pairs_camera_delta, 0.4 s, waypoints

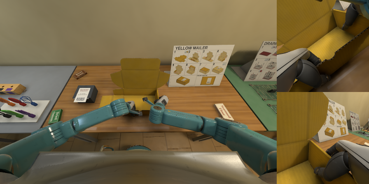R 135 58 650, -17 8 98, 86 -48 18, 4, tips 19 33 124, 20 57 124, 4 47 126. L -31 143 607, 17 74 65, -4 67 -74, 0, tips 17 -36 124, 22 -49 123, 5 -49 122. Base. Head 0 55. Camera 593, 0 -58 -82

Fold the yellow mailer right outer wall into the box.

R: position x=+1 y=+7 z=+8 rotation rx=-0.7 ry=-1.9 rz=+0.6 grip=-4 thumb thumb_x=-3 thumb_y=+15 thumb_z=-5 index index_x=+0 index_y=-8 index_z=-3 middle middle_x=+1 middle_y=-8 middle_z=-4 | L: position x=-3 y=+6 z=+6 rotation rx=-0.8 ry=-0.5 rz=+0.1 thumb thumb_x=+0 thumb_y=-18 thumb_z=-7 index index_x=-1 index_y=+7 index_z=-3 middle middle_x=+0 middle_y=+1 middle_z=+0 | base forward=+0 left=+0 turn_left=+0.0
